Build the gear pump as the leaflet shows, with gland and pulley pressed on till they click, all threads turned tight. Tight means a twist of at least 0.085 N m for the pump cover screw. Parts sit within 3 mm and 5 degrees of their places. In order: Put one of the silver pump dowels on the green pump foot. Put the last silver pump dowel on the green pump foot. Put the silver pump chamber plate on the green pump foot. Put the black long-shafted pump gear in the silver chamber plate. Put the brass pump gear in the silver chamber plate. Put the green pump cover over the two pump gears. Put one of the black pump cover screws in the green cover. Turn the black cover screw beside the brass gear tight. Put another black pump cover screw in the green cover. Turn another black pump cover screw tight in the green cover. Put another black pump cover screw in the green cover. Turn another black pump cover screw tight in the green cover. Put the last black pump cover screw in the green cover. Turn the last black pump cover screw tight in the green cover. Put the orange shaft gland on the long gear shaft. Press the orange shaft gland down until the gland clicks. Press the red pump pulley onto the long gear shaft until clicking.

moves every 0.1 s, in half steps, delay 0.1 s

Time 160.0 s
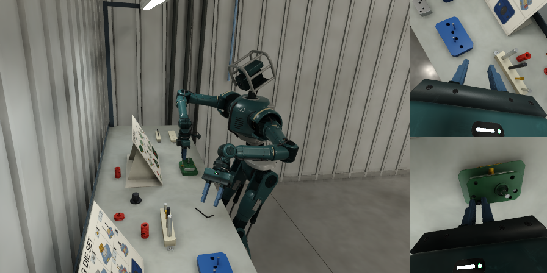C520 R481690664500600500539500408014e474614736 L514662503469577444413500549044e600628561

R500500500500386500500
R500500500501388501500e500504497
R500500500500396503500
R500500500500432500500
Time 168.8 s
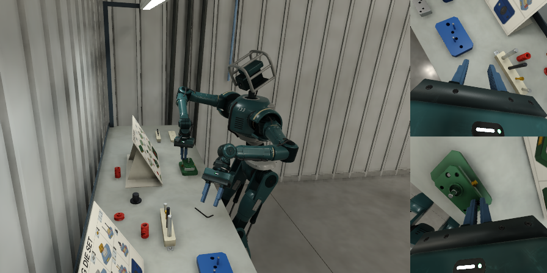C520 R481690663500600499407500536008e475609734 L514662503469577444413500549044e600628561

R500500503501614499500
R500500503501614499500
R502500504501612499500
R502500504501612499500e507480490
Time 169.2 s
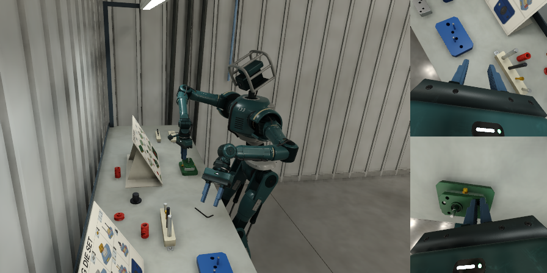C520 R481690663500600499463501593008e476606733 L514662503469577444413500549044e600628561

R502500504501612499500
R503500503501612499500
R501500501503614497500
R501500501503614497500
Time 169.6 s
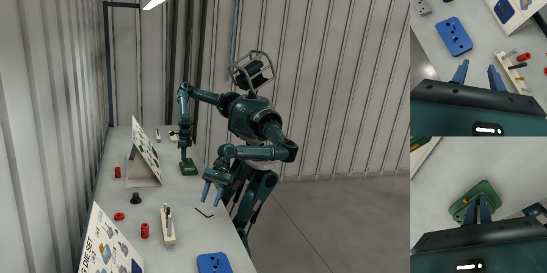C520 R481690663500600499542501591008e477602731 L514662503469577444413500549044e600628561

R501500501501612499500
R501500501503598500510
R501500501501524499506e504490496
R501500501500440500500
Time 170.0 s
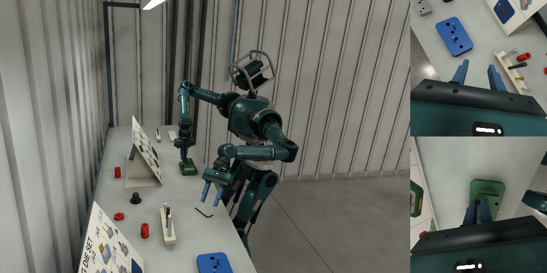C520 R481690663500600500584500554014e479599730 L514662503469577444413500549044e600628561

R499498501499396501500
R500500500500386500500
R500500500500386500500
R500500497499386501500
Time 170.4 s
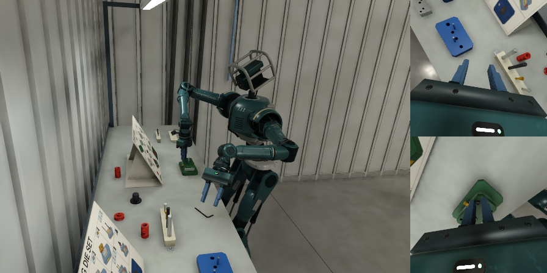C520 R481690664500600500522500598014e477603732 L514662503469577444413500549044e600628561

R500500500499388501500
R500500500500388500500
R500500500500388500500
R499500499499386501500e497510503
